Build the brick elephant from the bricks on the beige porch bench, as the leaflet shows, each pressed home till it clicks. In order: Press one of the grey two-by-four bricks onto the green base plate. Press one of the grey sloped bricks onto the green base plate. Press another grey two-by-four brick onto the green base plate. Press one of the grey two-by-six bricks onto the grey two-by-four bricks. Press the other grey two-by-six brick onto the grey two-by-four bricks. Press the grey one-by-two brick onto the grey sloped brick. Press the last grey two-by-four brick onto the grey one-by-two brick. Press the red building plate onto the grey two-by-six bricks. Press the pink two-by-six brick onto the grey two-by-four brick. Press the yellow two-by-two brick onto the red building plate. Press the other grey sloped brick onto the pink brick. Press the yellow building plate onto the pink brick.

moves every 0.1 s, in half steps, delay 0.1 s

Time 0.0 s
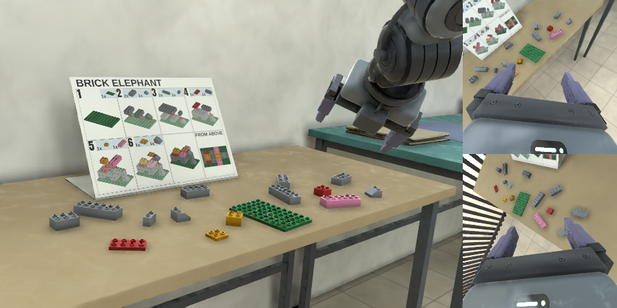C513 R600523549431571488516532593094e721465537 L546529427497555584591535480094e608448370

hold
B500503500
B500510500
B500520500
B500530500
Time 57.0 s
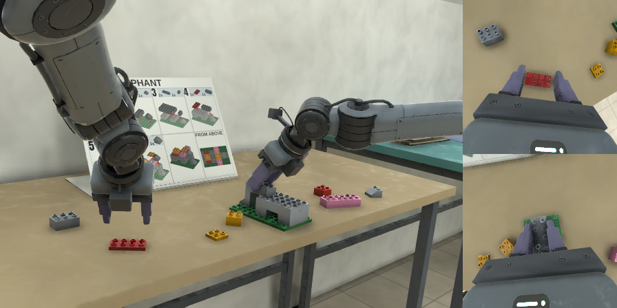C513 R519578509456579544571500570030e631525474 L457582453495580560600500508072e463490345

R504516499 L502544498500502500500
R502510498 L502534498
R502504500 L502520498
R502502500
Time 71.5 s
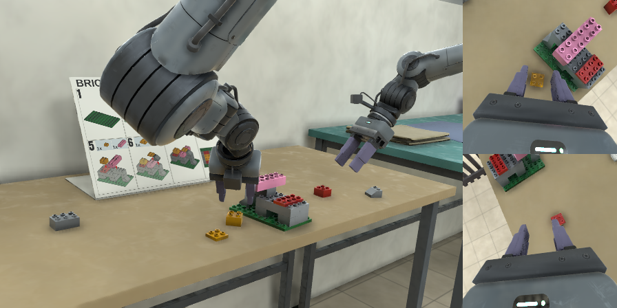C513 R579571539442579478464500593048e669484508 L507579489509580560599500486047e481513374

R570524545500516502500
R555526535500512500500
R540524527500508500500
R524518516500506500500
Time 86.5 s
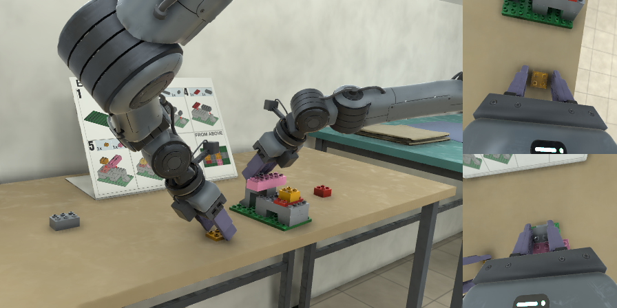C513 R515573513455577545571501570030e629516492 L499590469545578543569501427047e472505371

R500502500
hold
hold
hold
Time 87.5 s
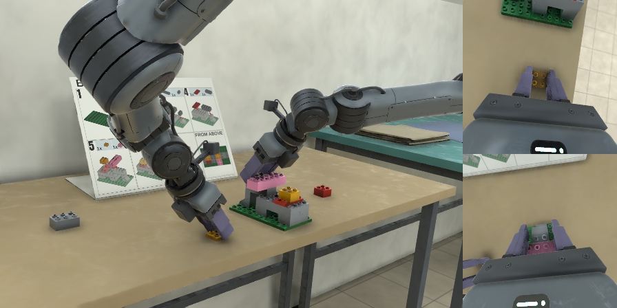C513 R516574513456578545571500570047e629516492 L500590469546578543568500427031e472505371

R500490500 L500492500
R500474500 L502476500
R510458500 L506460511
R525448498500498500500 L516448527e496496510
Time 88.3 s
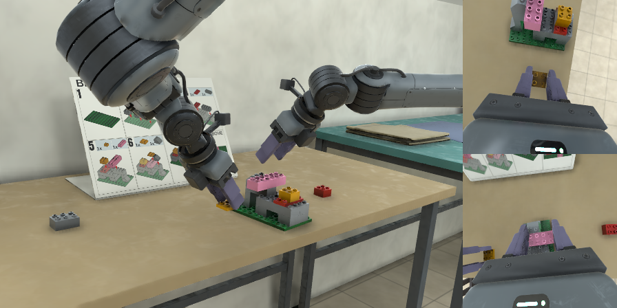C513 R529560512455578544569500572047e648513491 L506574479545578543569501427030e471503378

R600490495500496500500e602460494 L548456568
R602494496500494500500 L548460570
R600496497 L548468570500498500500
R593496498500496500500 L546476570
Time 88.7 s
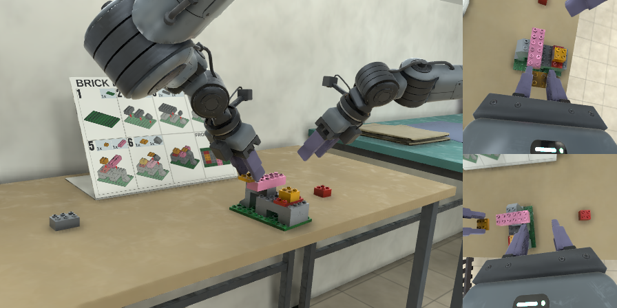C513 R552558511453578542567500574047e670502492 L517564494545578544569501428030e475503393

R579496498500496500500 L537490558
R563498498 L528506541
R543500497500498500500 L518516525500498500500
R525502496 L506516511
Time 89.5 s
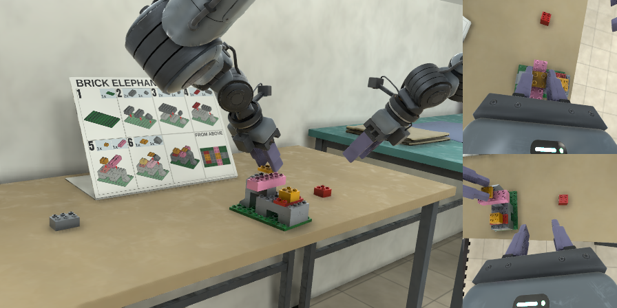C513 R571558510452578541565500576047e683486494 L525565507544578544570501429030e481502403

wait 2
L500508500
L500514498
L502514498
L502510500
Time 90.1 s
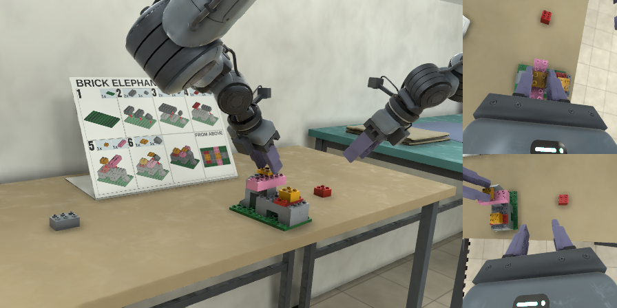C513 R571558510452578541565500576047e683486494 L525567506544578544570500429030e481503403

L500506500
hold
hold
L500498500
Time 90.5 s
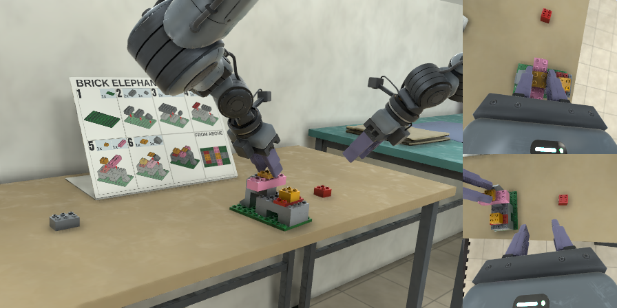C513 R571558510452578541565500576047e683486494 L525568507544578545570501429030e481503403

hold
hold
L498502500
L500508500
L500512498
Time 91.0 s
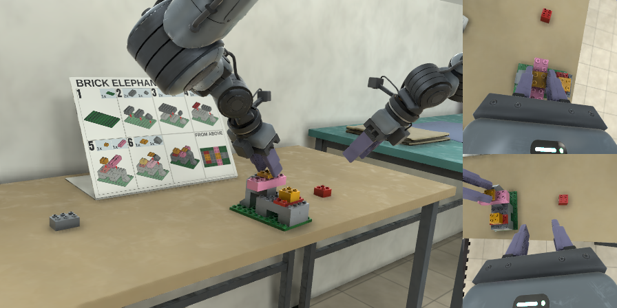C513 R571558510452578541565500576047e683486494 L525568506544578544570500429030e481503403

L500514498
L501518496e509510497
L501518496
hold
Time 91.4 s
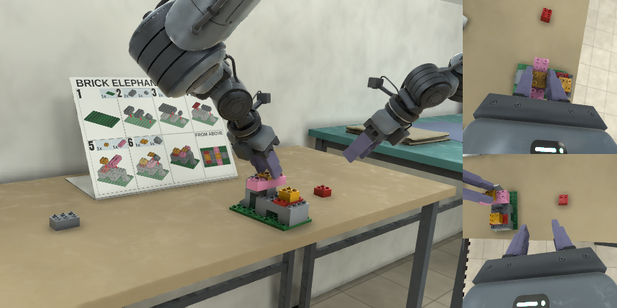C513 R571558510452578541565500576047e683486494 L525569507545577545570501429030e482504403

hold
L501514496
L500508498
L500502498
hold
L500500500
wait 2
L500500500500500500517
hold
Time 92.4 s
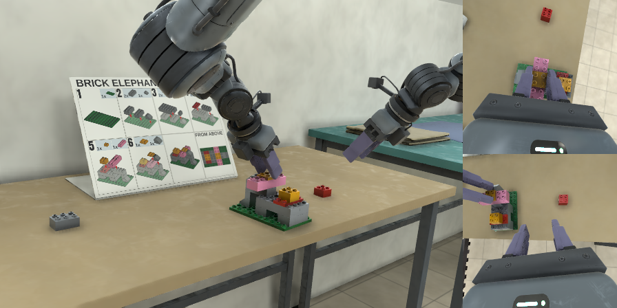C513 R571558510452578541565500576047e683486494 L525569506544578545570500429030e482504403

hold
hold
L500500500
hold
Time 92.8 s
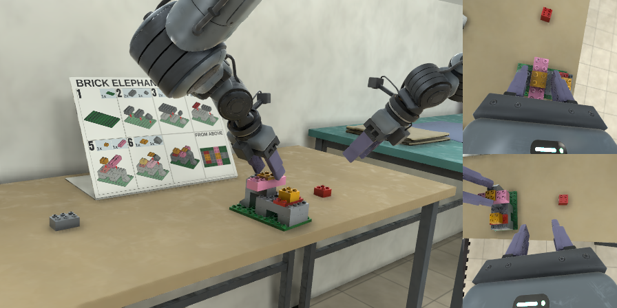C513 R571558510452578541565500576047e683486494 L525569506544578545570500429047e482504403

L500490500
L500472500
L494462485500498500500
L489460456500494500500
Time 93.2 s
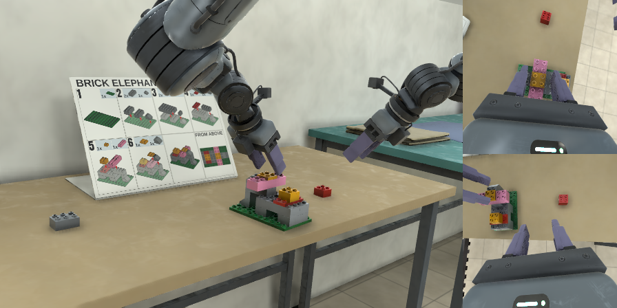C513 R571558510452578541565500576047e683486494 L525565506544578545570501429047e481503403

L481468426500488500500
L476478407498486500500
L473488399498484500500
L474492397500484498500e478504381
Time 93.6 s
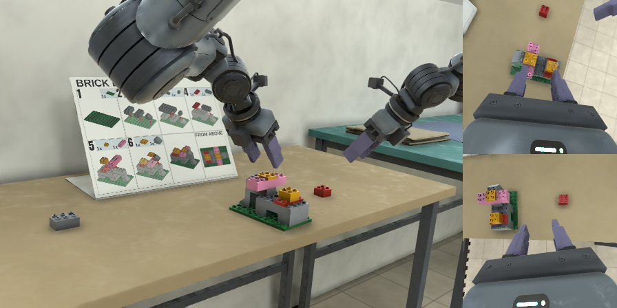C513 R571558510452578541565500576047e683486494 L520558487539578549578500437047e472504381

L475496399500484498500
L478500406500486500500
L480500420500488500500
L484500437500490500500
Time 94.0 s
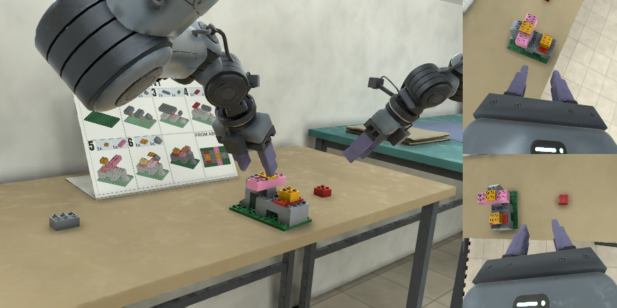C513 R571558510452578541565500576047e683486494 L515558468534578553584500445047e470503362

L489500456500492500500
L494500475
L496500487
hold
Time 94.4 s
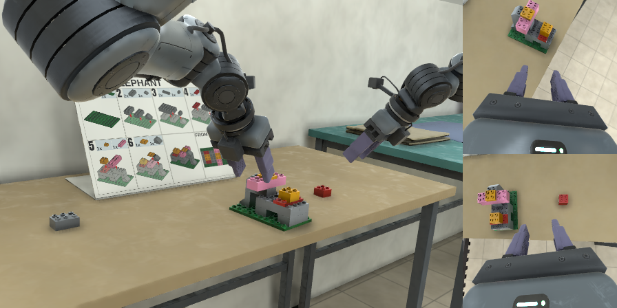C513 R571558510452578541565500576047e683486494 L513558459532578554586500449047e468499350

hold
hold
hold
hold
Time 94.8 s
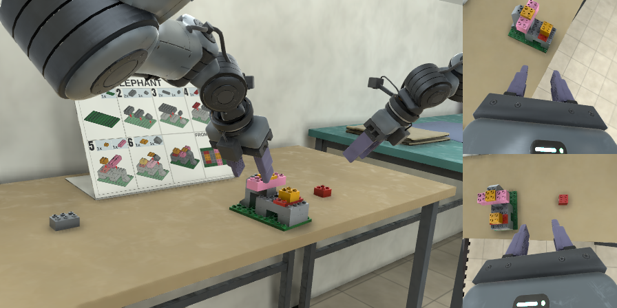C513 R571558510452578541565500576047e683486494 L513558459532578554586500449047e468499350

hold
hold
hold
hold
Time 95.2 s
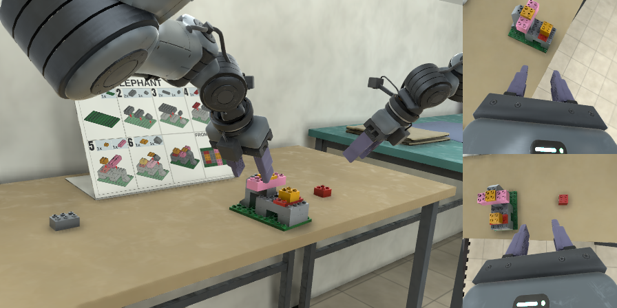C513 R571558510452578541565500576047e683486494 L513558459532578554586500449047e468499350

done
